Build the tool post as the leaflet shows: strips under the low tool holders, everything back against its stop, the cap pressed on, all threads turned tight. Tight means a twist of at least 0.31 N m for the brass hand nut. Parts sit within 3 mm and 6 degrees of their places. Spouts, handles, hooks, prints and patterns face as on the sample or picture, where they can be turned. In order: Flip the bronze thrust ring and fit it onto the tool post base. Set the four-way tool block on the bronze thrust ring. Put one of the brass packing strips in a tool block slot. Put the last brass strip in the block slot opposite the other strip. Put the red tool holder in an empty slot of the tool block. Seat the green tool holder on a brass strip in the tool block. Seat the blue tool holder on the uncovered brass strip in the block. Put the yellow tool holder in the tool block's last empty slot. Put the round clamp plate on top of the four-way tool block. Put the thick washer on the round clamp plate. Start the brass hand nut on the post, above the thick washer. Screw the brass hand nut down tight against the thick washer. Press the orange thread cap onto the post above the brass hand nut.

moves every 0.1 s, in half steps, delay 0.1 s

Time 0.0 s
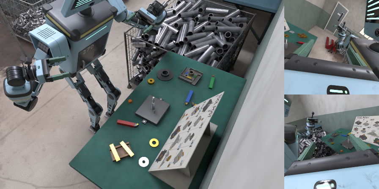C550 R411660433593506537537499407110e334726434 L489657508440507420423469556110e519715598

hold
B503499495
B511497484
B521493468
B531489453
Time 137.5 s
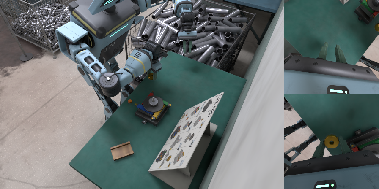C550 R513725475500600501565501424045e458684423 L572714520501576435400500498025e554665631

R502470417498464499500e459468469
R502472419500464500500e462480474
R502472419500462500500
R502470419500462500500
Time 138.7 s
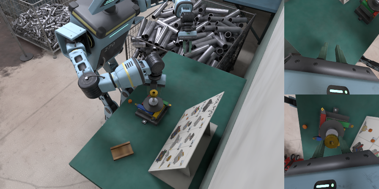C550 R514711429501600501599499486045e440672411 L572714520501576435400500498025e554665631

R500512500
hold
hold
hold
hold
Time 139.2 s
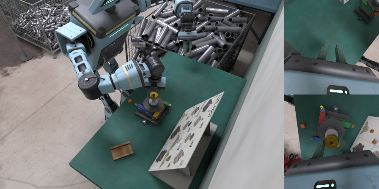C550 R514714429501600501599499487045e440673411 L572714520501576435400500498025e554665631

R499500502
R499502502
R500504500
R500506500
R500508500
R500510500
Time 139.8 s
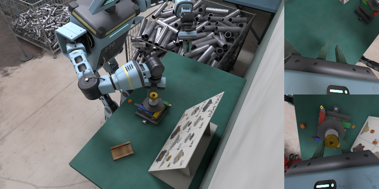C550 R514715429501600501599499487045e440674411 L572714520501576435400500498025e554665631

R500510500
R500508500
R500508500
R500508500
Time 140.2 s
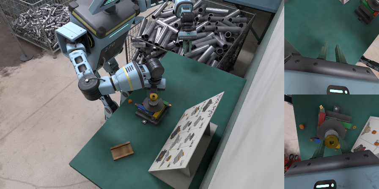C550 R514717429501600501599499487045e439675411 L572714520501576435400500498025e554665631

R500510500
R500510500
R500510500
R500508500
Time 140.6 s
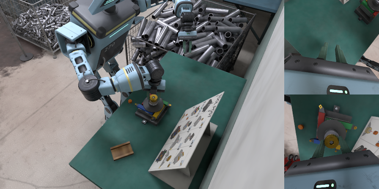C550 R514719429501600501599499486045e439676411 L572714520501576435400500498025e554665631

R500508500
R501508498
R500498500500500500500
R501498498
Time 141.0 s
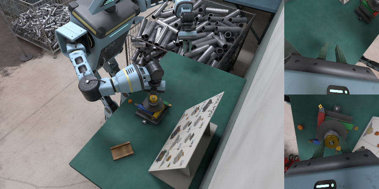C550 R514721429501600501599500487045e439677411 L572713520501576435400500498025e554665631

hold
hold
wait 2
R501498498500544500500
R501498498500588500500
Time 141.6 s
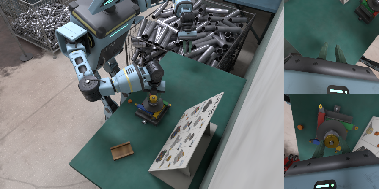C550 R514721429500600501599500487045e439677411 L572714520501576435400500498025e554665631

R501498498500606500500
R501498498500608500500
R501498498500608500500
R501498498499608502500
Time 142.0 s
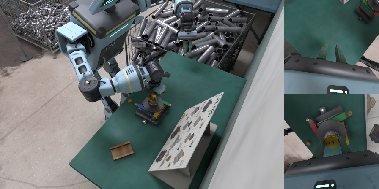C550 R514721429501600501566500425045e439678411 L572714520501576435400500498025e554665631

R501498498499608502500
R501498498499608502500
R501498498499608502500e500496500
R501498498500608500500
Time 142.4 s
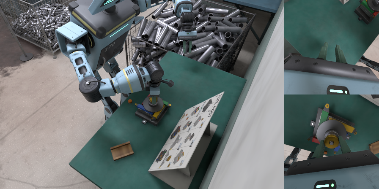C550 R514721429501600501492501400045e439679411 L572713520501576435400500498025e554665631

R501498498500608500500
R501498498499608502500
R501498498499608502500
R501498498499608502500
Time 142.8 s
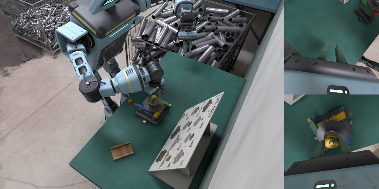C550 R514721429501600501422501437045e439679411 L572714520501576435400500498025e554665631

R501498498499608502500
R500498500499608502500
R500498500499608502500e502498501
R500498500499608502500
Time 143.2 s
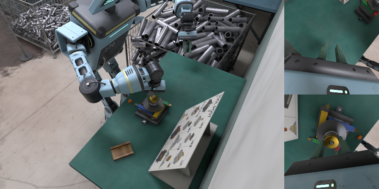C550 R513721429501600501401501513045e439681411 L572714520501576435400500498025e554665631

R501498498499608502500
R501500498502600501510
R501500498502562501507
hold
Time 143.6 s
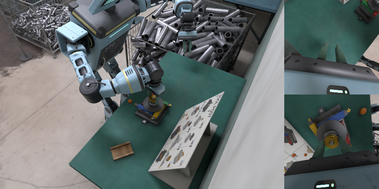C550 R513721429501600501439500579045e439681412 L572713520501576435400500498025e554665631

hold
R499500502499492502500
R499500502500454500500
R500500500500412500500
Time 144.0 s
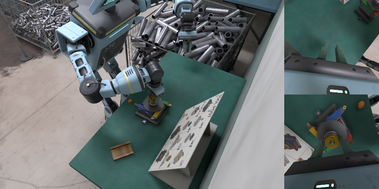C550 R513721429501600501445500584052e440681412 L572714520501576435400500498025e554665631

R500500500500394500500
R500500500500390500500
R500500500500388500500
R500500500500390500500
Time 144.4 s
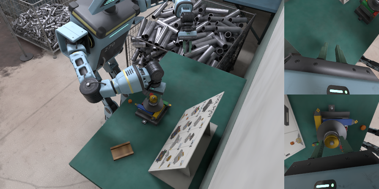C550 R514721429501600501403500526052e440681412 L572714520501576435400500498025e554665631

R500500500500390500500
R500500500500390500500
R500500500501390498500e497490497
R500500500501388498500
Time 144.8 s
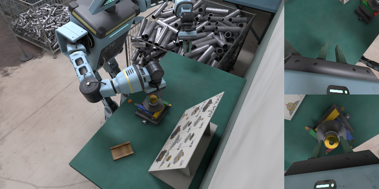C550 R514721429500600501416501446052e440680411 L572714520501576435400500498025e554665631

R500498500500388500500
R500500500500390500500
R500500500500390500500
R500500500500390500500
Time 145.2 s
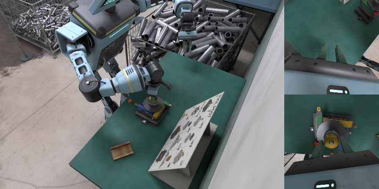C550 R514721429501600501484501401052e439678411 L572713520501576435400500498025e554665631

R500500500500390500500
R500500500500390500500
R500500500500388500500
R500500500500388500500
